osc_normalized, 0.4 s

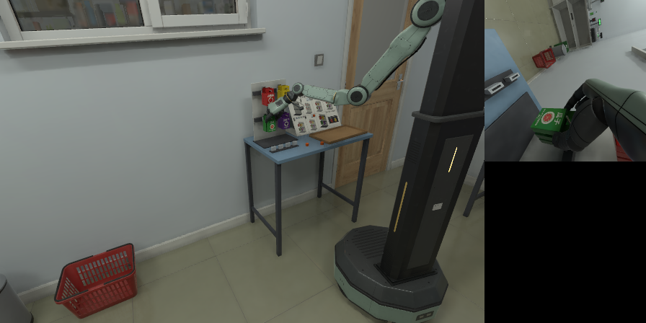R 614 505 178, 60 14 -79, -22 97 0, 34, tips 19 19 149, 20 91 150, 8 54 75, -14 52 67. Base. Camera -875 985 622, 89 -16 -43, -21 -98 -8

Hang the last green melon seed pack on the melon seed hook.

[0.055, 0.016, -0.025, 0.000, 0.000, 0.000, 0.67, 0.000, 0.000, 0.000, 0.000, 0.000, 0.000, 0.000, 0.000, 0.000, 0.000, 0.000, 0.000, 0.000, 0.000, 0.000]
